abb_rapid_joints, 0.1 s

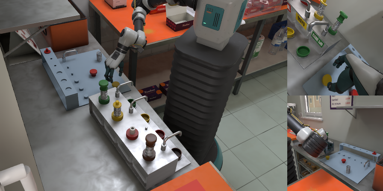R joints -33 56 131 15 -58 52, 332 -358 894, 0 0 -100, 99 -15 0, 55, tips 15 12 124, 24 82 126, 6 82 125, -10 40 66, -21 39 60. Torso joints 395. Base. Camera 1294 336 1834, -66 -35 -67, -53 85 7
MoveAbsJ [-33.3,56.1,131.4,15.0,-58.2,52.1], vmax, fine, tool0;
g_MoveTo 55.0;
Set_thumb [15.1,12.0,124.4];
Set_index [23.9,81.8,125.6];
Set_middle [6.3,82.1,125.2];
Set_ring [-9.7,39.9,65.8];
Set_little [-21.4,38.7,59.7];
Set_torso [395.2];
Set_base [0.0,0.0,0.0];

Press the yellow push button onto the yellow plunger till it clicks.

MoveAbsJ [-36.3,53.6,128.2,12.5,-52.8,50.1], vmax, fine, tool0;
Set_thumb [15.2,11.3,124.3];
Set_index [23.9,81.9,125.6];
Set_middle [6.2,82.5,125.1];
Set_ring [-9.7,39.9,65.7];
Set_little [-21.2,38.7,59.8];
